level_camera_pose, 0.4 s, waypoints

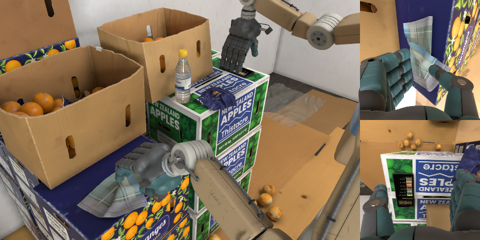R 280 566 1289, 0 100 -1, -70 0 -72, 156, tips 0 -96 181, 43 93 184, 14 93 184, -14 93 184, -43 93 184. L -119 653 640, -55 71 45, 55 71 -44, 42, tips 0 35 180, 43 -32 184, 14 -32 184, -14 -32 184, -43 -32 184. Camera 1569, 0 57 82, 100 0 0
R570642572500600499430500428156t500500500i500500500m500500500r500500500l500500500 L470663410445571545555571456042t500500500i500500500m500500500r500500500l500500500

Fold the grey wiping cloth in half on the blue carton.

R570642572500600500430500428156 L477674400444568547552573457042t500501500
